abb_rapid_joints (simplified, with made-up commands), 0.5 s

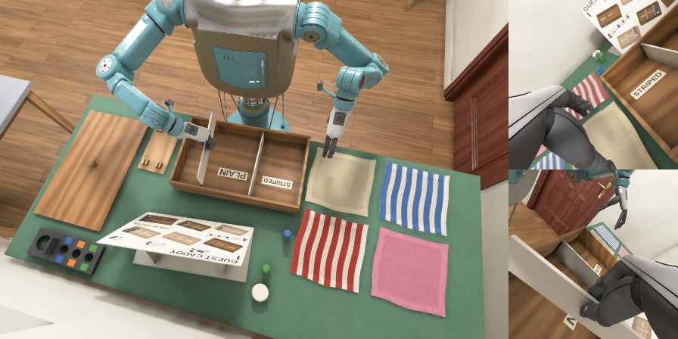R joints 74 38 -68 103 97 -65 -36, 453 -63 158, 0 9 -100, -3 100 9, 0, tips 15 38 124, 21 52 126, 5 53 124. L joints -4 51 29 144 55 -95 27, 364 363 180, 0 0 -100, -100 0 0, 96, tips 15 12 123, 21 -106 124, 4 -106 125. Torso joints 293. Base. Camera 862 242 1063, -36 -12 -93, -21 98 -4
T_ROB_R: MoveAbsJ [74.4,38.2,-67.9,102.5,96.7,-64.9,-36.0], v10, fine, tool0;
T_ROB_R: g_MoveTo 0.0;
T_ROB_R: Set_thumb [15.0,37.5,124.5];
T_ROB_R: Set_index [21.0,51.7,126.1];
T_ROB_R: Set_middle [4.7,53.4,124.5];
T_ROB_L: MoveAbsJ [-3.6,51.1,28.6,143.8,54.7,-95.5,26.9], v10, fine, tool0;
T_ROB_L: g_MoveTo 96.0;
T_ROB_L: Set_thumb [15.1,12.0,123.1];
T_ROB_L: Set_index [21.2,-105.6,124.2];
T_ROB_L: Set_middle [4.1,-106.2,125.3];
Set_torso [292.8];
Set_base [0.0,0.0,0.0];

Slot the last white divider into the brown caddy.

T_ROB_R: MoveAbsJ [73.3,38.1,-68.3,102.3,95.9,-64.0,-36.7], v20, fine, tool0;
T_ROB_R: Set_thumb [19.4,68.2,110.0];
T_ROB_R: Set_index [18.9,28.9,115.2];
T_ROB_R: Set_middle [4.9,45.7,120.4];
Set_base [0.1,0.0,0.0];
